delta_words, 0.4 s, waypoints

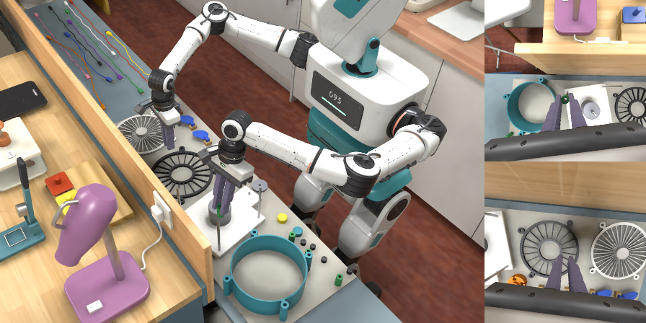R -235 1155 1185, 0 100 0, -54 0 84, 14. L -51 1040 827, -17 97 -18, -71 1 70, 18. Base. Camera 1272, 0 72 69, 100 -1 0

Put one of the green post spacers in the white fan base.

R right 0 tipaway 0 L left 7 down 117 near 1 tipleft 1 close 8 B500500500
